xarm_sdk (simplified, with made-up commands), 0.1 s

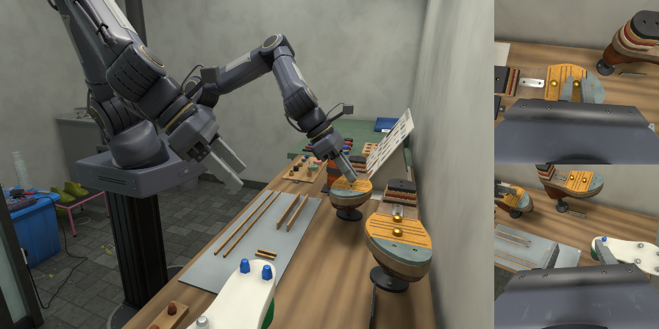R 505 -367 1067, 62 26 -74, 38 -93 0, 70. L 661 -34 968, 63 0 -78, 0 -100 0, 14. Base. Camera 728 -788 1249, -41 85 -33, 90 43 -2
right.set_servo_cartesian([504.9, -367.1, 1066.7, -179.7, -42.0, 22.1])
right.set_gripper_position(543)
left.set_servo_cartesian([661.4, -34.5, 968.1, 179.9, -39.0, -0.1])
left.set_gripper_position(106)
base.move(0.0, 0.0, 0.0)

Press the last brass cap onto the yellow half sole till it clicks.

right.set_servo_cartesian([504.5, -366.9, 1066.9, -179.7, -42.0, 22.1])
left.set_servo_cartesian([662.4, -34.0, 959.2, 179.8, -39.1, -0.1])
left.set_gripper_position(3)
base.move(-0.1, 0.0, 0.0)
